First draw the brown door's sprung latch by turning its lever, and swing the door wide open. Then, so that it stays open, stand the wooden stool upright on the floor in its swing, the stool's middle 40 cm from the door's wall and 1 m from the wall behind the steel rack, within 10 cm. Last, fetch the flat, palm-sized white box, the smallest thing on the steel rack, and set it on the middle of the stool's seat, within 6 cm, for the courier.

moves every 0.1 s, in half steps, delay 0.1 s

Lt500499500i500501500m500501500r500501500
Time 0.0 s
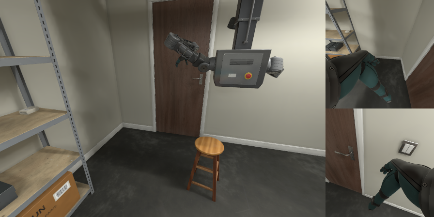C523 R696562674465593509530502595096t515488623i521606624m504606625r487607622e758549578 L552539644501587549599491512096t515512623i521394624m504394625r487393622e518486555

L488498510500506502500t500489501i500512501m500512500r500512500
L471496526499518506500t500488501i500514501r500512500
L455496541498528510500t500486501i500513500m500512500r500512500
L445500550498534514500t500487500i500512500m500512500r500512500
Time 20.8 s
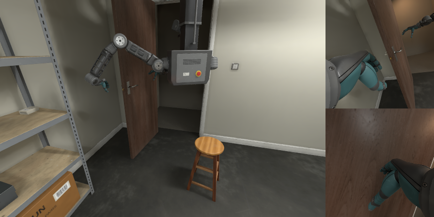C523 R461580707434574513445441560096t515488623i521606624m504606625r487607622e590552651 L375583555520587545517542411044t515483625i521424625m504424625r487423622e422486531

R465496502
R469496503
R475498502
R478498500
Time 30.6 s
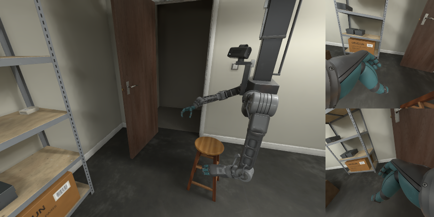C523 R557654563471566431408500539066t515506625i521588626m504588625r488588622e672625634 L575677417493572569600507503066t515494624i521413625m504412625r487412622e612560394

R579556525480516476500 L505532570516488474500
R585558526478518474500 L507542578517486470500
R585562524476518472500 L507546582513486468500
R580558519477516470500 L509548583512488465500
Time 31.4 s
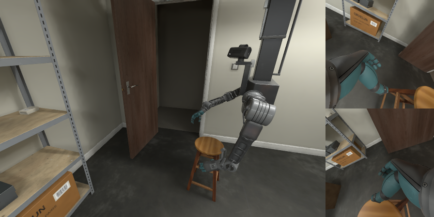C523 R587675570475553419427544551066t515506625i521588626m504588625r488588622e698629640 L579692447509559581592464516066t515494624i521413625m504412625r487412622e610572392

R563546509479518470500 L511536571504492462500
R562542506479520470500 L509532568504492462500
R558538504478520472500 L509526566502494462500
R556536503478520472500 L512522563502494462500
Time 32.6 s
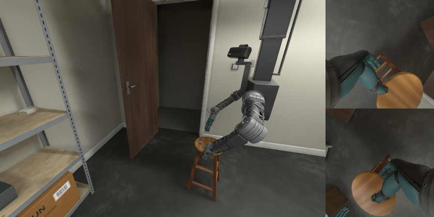C523 R620695570463530412489592537066t515506625i521588626m504588625r488588622e718627641 L586702484538536585536409522066t515494624i521413625m504412625r487412622e606595394

R533516497484516477500 L504490535499498471500
R529512497487514480500 L503490529500498476500
R523510498488512484500 L505490521501498480500
R519508497492510488500 L503490517501500482500
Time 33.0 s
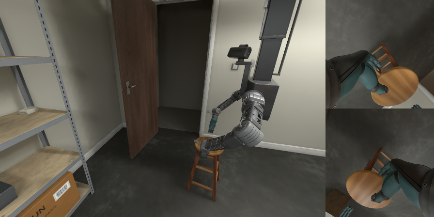C523 R626697570457527414507596527066t515506625i521588626m504588625r488588622e720626641 L588699490543529586518404523066t515494624i521413625m504412625r487412622e605600396

R511506498495506493500 L500494510
hold
hold
hold
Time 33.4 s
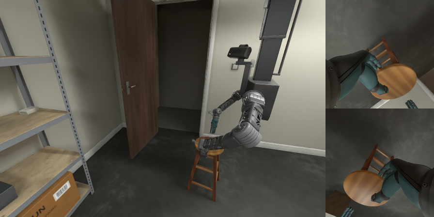C523 R628698569455526414512597523066t515506625i521588626m504588625r488588622e721626641 L588698492544526586512403523066t515494624i521413625m504412625r487412622e605601397

hold
R500526500500498500500 L506528503
R499554496 L509556508500498500500
R498574489 L514576514
R493574481 L515576521
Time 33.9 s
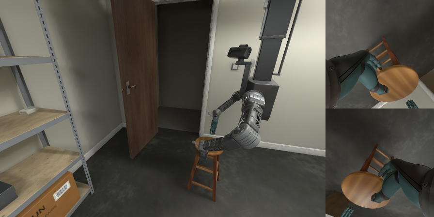C523 R628705569456526414512597523066t515506625i521588626m504588625r488588622e719630639 L589705493544526586512403523066t515494624i521413625m504412625r487412622e605609399

R487564469 L519564532
R481548458t500504500i500495500m500494500r500494500 L521548542t500494500i500506500m500506500r500506500
R477526456t500510500i500489500m500488500r500488500 L521528546t500488500i500512500m500512500r500512500
R477512456i500489500m500488500r500488500 L521514544t500489500i500512500m500512500r500512500
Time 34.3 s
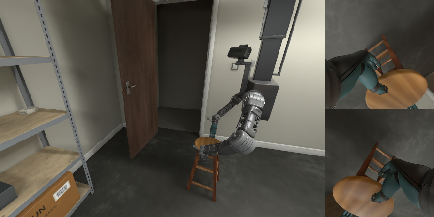C523 R625717562456526414511597523061t515508625i521585626m504584626r488585622e714639633 L593717500544526586512403523060t515491625i521416625m504416625r487416622e605619404

R480504462t500509500i500489500m500488500r500488500 L518504537t500490500i500511500m500512500r500511500e491514517
R485502469t500509500i500494500m500495500r500495500 L517502531t500492500i500505500m500505500r500505500
R491500482t500503500i500495500m500496500r500496500 L509500520t500497500i500504500m500504500r500504500
Rt500504500 Lt500497500
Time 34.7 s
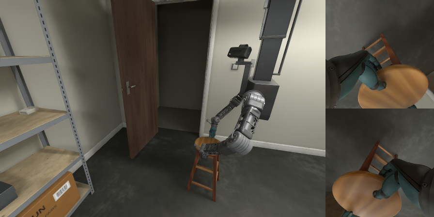C523 R621718555456526414512597523037t515520625i521572626m504572626r488572622e711642629 L596718507544526586512403523035t515478625i521429625m504428626r487428622e604622407

Rt501504499i500496499m500497499 Lt501497499i500503499m500503499r500507500
Rt501511498i500493499m500496499r500493500 Lt501488498i500507499m500505499r500507500
Rt502521494i499487497m500493498r500492500 Lt502478494i499513497m500507498
Rt503530489i499481494m501489497r500495498 Lt503467488i499518495m501510497
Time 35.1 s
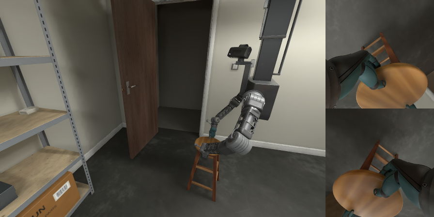C523 R621718555456526414512597523029t515525624i521569625m504570625r488570622e711642629 L597718507544526586512403523029t515476624i521433625m504432625r487434622e604622407

Rt503532486i499479492m501489496r501492497 Lt504465486i499517494r501507498
Rt503532486i499478492m501488496 Lt504464485i499519493m500510497r501508497
Rr500494498 Lm500510497
hold
Rm500488496
hold
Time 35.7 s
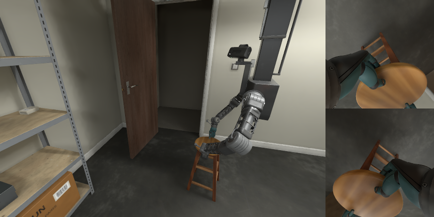C523 R621718555456526414511597523023t515530623i520567625m504568625r487569622e711642629 L597718508544525586512403522023t515474624i520436624m504435625r487435622e604622407

hold
R499478504 L498482500
R494456511 L495460507
R485440528t504529488i500476492m501486495e497470532 L484446524
R474440548 L470444544t504468487i500522492m501513495r501509497
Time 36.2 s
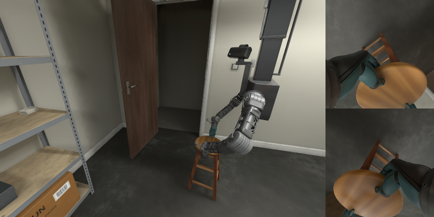C523 R621712556456526414512596523022t515531623i520568625m504569626r487570622e711640632 L597713509544526586512403523023t515471623i520433625m504433625r487433622e603619406

R465448565 L462450559
R464458571 L461460566
R466472567 L463474563
R469482562 L466482557
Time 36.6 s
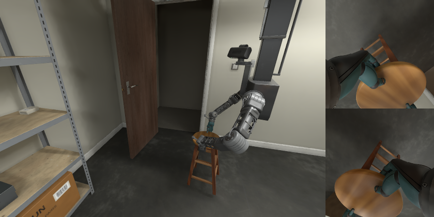C523 R616706567456526414512596524022t516532623i520569626m504569626r487569622e711635636 L592707519544526586512403523023t516471624i520433625m505433625r487433622e601621409

R473488552 L470486548
R477488543 L473488538
R483490528 L482492521
L490492509498498498500
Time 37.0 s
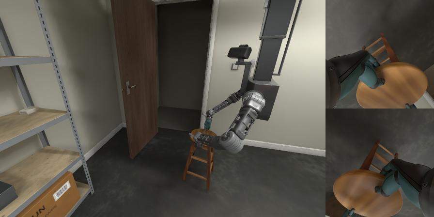C523 R612705576456526414511597524022t515531623i520568626m504569626r487570622e709633638 L588705528544526586512403523023t515471624i521433625m505433626r488432622e598627416

hold
hold
hold
B502501499
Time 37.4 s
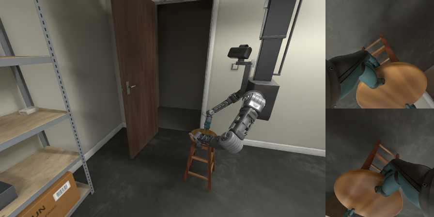C523 R612705576456526414512597523022t516531623i520569626m504569626r487570622e709633638 L588706528543526586511404524023t515471624i520433625m505433626r488432622e598627416

Rt502528488i501475491m500485494 B506501496
Lt503470487i500523491m500514494 B513502492
B520504488
B527507484
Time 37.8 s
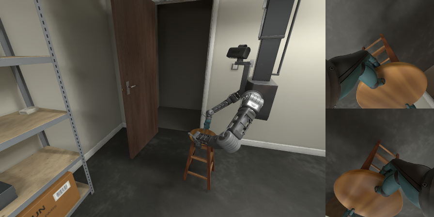C523 R610705578455526415513596523022t516531623i523568626m503569626r487570622e707633639 L585706531545526585512404524023t515471623i522433625m504433625r488432622e592627419

B533508479
B540509475
B546512471
B552515468
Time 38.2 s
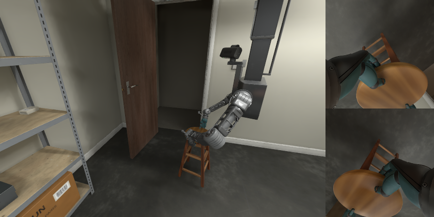C523 R600705586450526417514597522022t516531623i523568626m503569626r487570622e702633640 L573706540550526583513404523023t515471624i522434625m504433625r488432622e577627426

B556517465
R491490505 B560519463
B564523461
B567526458
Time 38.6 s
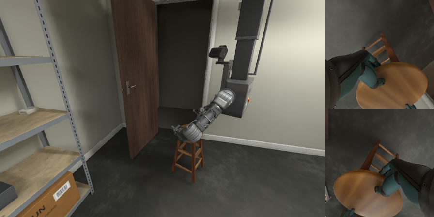C523 R582705600441526424516597521022t516531623i523568626m503569626r487570622e689633644 L550706558559526577515403521023t515471624i522434625m504433625r488432622e538627446

B569529456
B570531455
B571534455
B570537454
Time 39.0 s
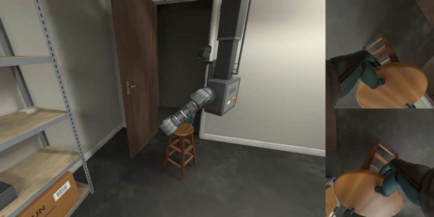C523 R562705616432526431518597519022t516531623i523568626m503569626r487570622e674633645 L525706578568526569518404519023t515471624i522434625m504433625r488432622e500627468

B569539454
B566541455
B564542456
B560542457
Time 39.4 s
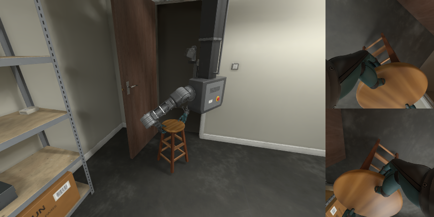C523 R542705630424526441520597516022t516531623i523568626m503569626r487570622e657633645 L501706597576526560520404517023t515471624i522434625m504433625r488432622e462627492

Lt504470488r500509497 B556542459
B551541461
B547540463
B542538466
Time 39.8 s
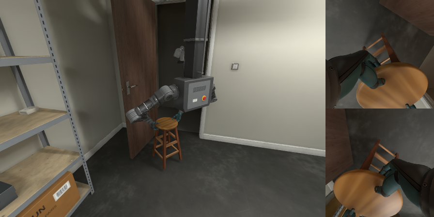C523 R528705640418526448522597514022t515531623i523568626m503569626r487570622e646633644 L483706611581526552522404514023t515471624i522434625m504433625r487432622e439627508

Rm501484493r501492498 B537535470
B532531474
B527527477
B522523481
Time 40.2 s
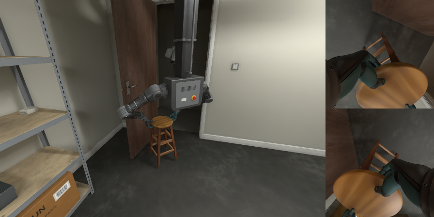C523 R516705648415526455523597512022t516531623i523568626m504569626r488570622e633633643 L469706623585526545523404513023t515471624i522434625m504433625r487432622e415627524

B517518485
B511513489
B506508493
Rt503528488i497475490 Lt505470488m500515493
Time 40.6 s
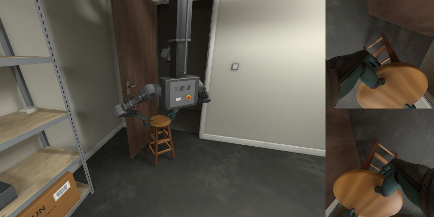C523 R511705652413526459523597511022t516531623i523568626m504569626r488570622e627633641 L463705629587526542524404512023t515471624i522434625m504433625r487432622e403627534

hold
hold
L495492507500500500500
hold
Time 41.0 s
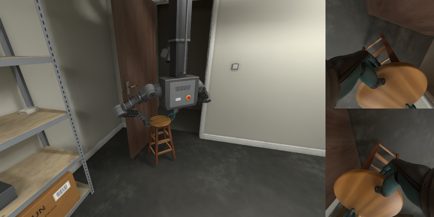C523 R512705652413526459524597511022t516531623i521568626m504568625r488569622e627633641 L464706628587526542523403512023t516472624i522434625m504434625r487433622e403627534

hold
hold
hold
L495490505
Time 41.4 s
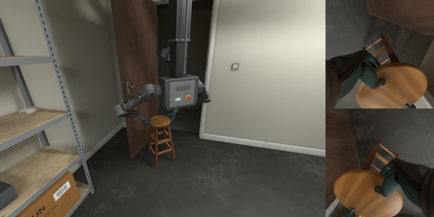C523 R512705652413526459523597511022t516531623i521568626m504568625r487569622e627633641 L463706628587526542523403511023t516472624i522434625m504433625r487433622e403627534

hold
R499494504 L497496504500500500500
R508494526 L504496527
R517494556 L515494555
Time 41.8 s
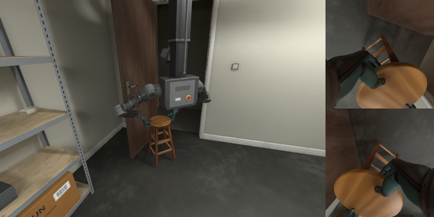C523 R512706651413526459523597511022t516531623i521568626m504568625r487569622e627633641 L464706628587526542523403511023t516472624i522434625m504434625r487433622e403627534

R526490585 L523490583
R528490598t502527489r501493498 L525492591
R527490594 L525496591
R526496587 L524498585
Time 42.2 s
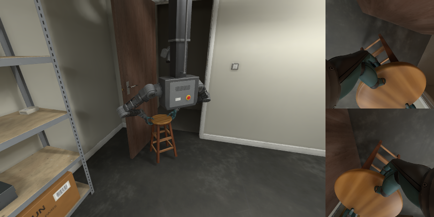C523 R518706668413526459523597511022t516531623i521568625m504568625r488569622e626631643 L470706645587526541523403511023t517472624i522434625m504434625r487433622e408634547

R527498584 L523498581
R526498585 L525498583
R528500588 L524500585
R528502588 L526504585
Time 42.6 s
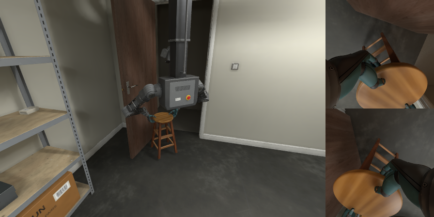C523 R523707684413526459523597511022t515531623i521568625m504568625r488569622e622632646 L475707661587526541523403511023t516472624i522434625m504433625r487432622e416639561

R528508586 L525508583
R527512584 L523510583t503470489i498523491e550504579
R524516577 L520516574e551502573
R521518568 L517520568e552500565
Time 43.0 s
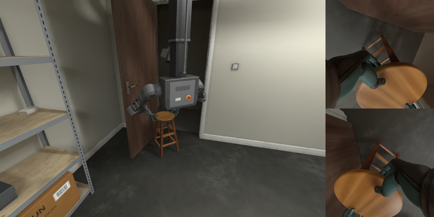C523 R529710699413526459523597511022t516531623i521568625m504568625r488569622e613633650 L481711676587526541523403511023t516472624i522434625m504433625r487433622e426641575

R516524551 L514524551e548502553
R512526536 L510524536e542502541
R506524523 L504522523e534502530
R503526517t502524491i499479493m501486494r500494499 L501524516t503474491i499520493m500513495r501507498e529500523
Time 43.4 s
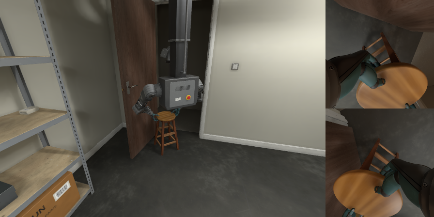C523 R532716706413526459523597511022t515531623i521568625m504568625r488570622e604635652 L483716683587526541523403511023t515472624i522434625m504433625r487432622e436642584

R502516514t501510497i500491498m500494498r500498499 L500516512t501489497i499509498m500505498r500503499e517500517
Rt499500500i500501500m500501500r500501500 Lt499500500i500499500m500499500r500499500
Rt500498500i500503500m500503500r500504500 Lt500501499i500496500m500496500r500496500
Rt500496500i500504500m500505500r500505500 Lt500502499i500494500m500494500r500493500
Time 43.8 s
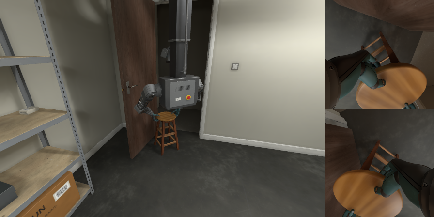C523 R533717709412526459523597511027t515529624i521570626m504570625r488571622e601635653 L484718686587525542523403510028t515476625i521433625m504433625r487432622e438642586

Ri500503500 Lt500503499i500494500
Rm500502500r500501500 Lt500502500i500497500r500497500
Rt500496500i500499500m500499500r500499500
Rt500496501i500499500r500498500 Lm500500501r500501500
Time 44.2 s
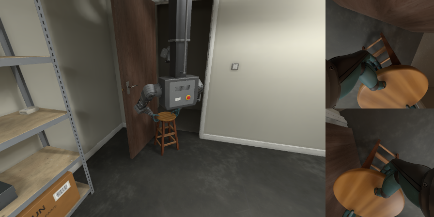C523 R532718708413526459523597511033t515525623i521573626m504573625r488574622e601635653 L483718685587526542524403511037t515480624i521428625m504428625r487427622e438642586

hold
Lt501498500
hold
hold
R517500507t500490500i500509500m500509500r500509500 L472498485t500509500i500490500m500489499r500490500
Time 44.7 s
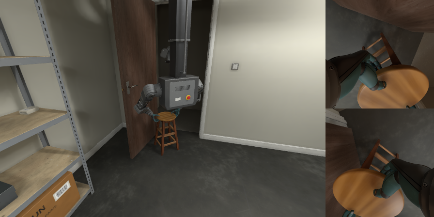C523 R532718708413526459524597511035t515522624i521572626m504572625r488573622e601635653 L483718685587526541524403511037t515480624i521428625m504428626r487428622e438642586

R532498515t500486500i500514500m500513500r500513500 L442496470t500507500i500493500m500493499r500493500
R547496522 L420484456502502502500t500517500i499484500m500484500r500485500
R547492522500498500500 L423470451508506503500t500523500i499477501m500477501r500478500
R551482525502498498500i500501500 L430466432515512509500i500482501m500479500r500479500
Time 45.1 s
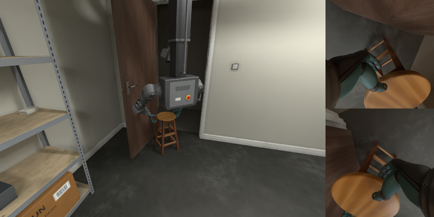C523 R539718711413526459524596511061t515509624i521585626m504584625r488585622e601634654 L472717679587527541525404510064t515493625i521414626m504414625r487414622e428641577

R549472524503496494500 L442470409522516512500i500491499e418482397
R544470513506494487500 L446472396526520516500i500497499e419474387
R536468506509492483500 L447474392526520516500
R530468503510490479500 L444472395524522516500i500496499
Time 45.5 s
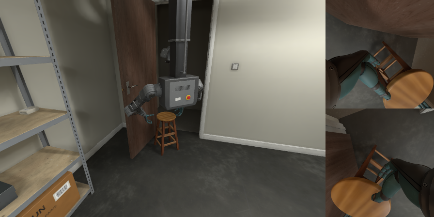C523 R547713715415531457527595514062t515508624i521585626m504585625r488586622e605631655 L462711664589529537532406495094t515508624i521402626m504398625r487397622e415638561

R528466503510488479500 L444468397524522516500
R526468500512488480500 L441466401522520516500
R527468498512488480500 L440466399520520515500
R529468495512488480500 L440466399520520515500
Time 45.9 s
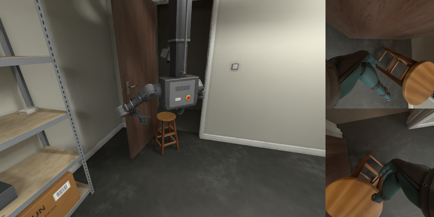C523 R554707715425547454540588525062t515508624i521585626m504585625r488586622e617624655 L449705641590534528542413473096t515508624i521398625m504397625r487397622e403627535

R529466495511486482500 L440466401518520515500
R530464493513486482500 L437464404515518517500
R532464491513484484500 L437462406513518516500
R532464489513484484500 L435460406513518516500
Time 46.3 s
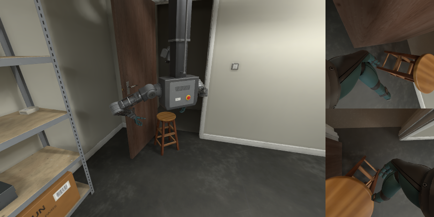C523 R560701713436561452549580536062t515508624i521585626m504585625r488586622e624618654 L436698621588542521547423457096t515508624i521398625m504397625r487397622e397610520

R532464489511484486500 L435460406512516516500
R529466487510486488500 L432460408509516518500
R529468487510486489500 L430458409507514517500
R527470484510486491500 L430456411505514517500
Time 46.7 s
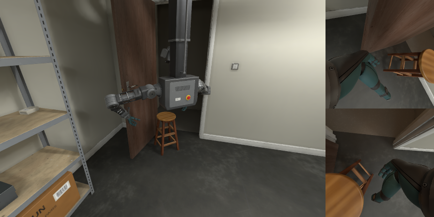C523 R567694711448570451552571547062t515508624i521585626m504585625r488586622e631612652 L423691602585551515550432446096t515508624i521398625m504397625r487397622e396588511

R525472486509486493500 L430454411501514516500
R521474485507488497500 L429452415499512518500
R518478487507490497500 L427452417499510518500
R516482488505492497500 L427452417497510518500
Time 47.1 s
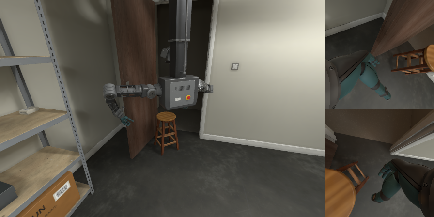C523 R571689708455575451551567555062t515508624i521585626m504585625r488586622e636608650 L410683587580559510553438442096t515508624i521398625m504397625r487397622e398573508

R514486490504494499500 L424450418495510517500
R509490493502496500500 L422448422491508519500
R502496498500498500500 L421446426488504520500
L423444428487502520500
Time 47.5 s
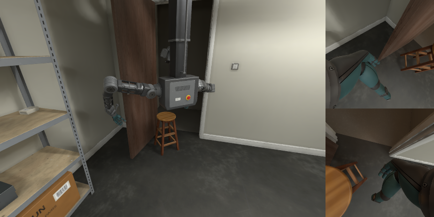C523 R574686706458577451549564559062t515508624i521585626m504585625r488586622e639606648 L392673568571571503558444441096t515508624i521398625m504397625r487397622e405556502

L420444432485502520500
R500500500 L423448437483500517500
L430450446481500517500
L439456455483498515500
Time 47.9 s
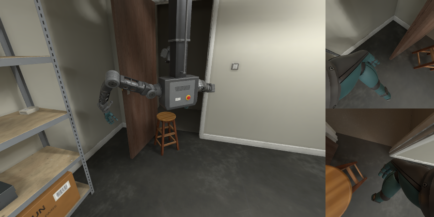C523 R574686706458576451549565559062t515508624i521585626m504585625r488586622e639606648 L376662555561579495565446446096t515508624i521398625m504397625r487397622e410547501

L445462464486498514500
L456470470488498512500
L467476478488498508500
L482486487493498505500
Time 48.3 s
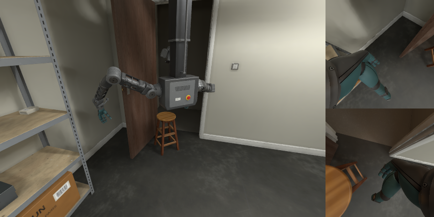C523 R574686706458576451549565559062t515508624i521585626m504585625r488586622e639606648 L365655548553584487571448452096t515508624i521398625m504397625r487397622e412542503

hold
hold
hold
B502502499
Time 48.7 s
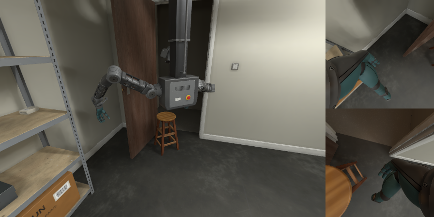C523 R574686706458576451549564559062t515508624i521585626m504585625r488586622e639606648 L364654547552584486572448454096t515508624i521398625m504397625r487397622e412542503

B508509497
B517519495
B526531492
B533540489
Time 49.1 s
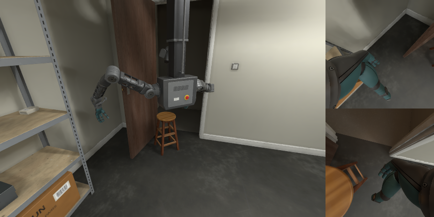C523 R571686707458577451550564558062t515508624i521585626m504585625r488586622e635606649 L359655550552584485571448453096t515508624i521398625m504397625r487397622e408542506

B539547486
B542551485
B543553485
B541553486
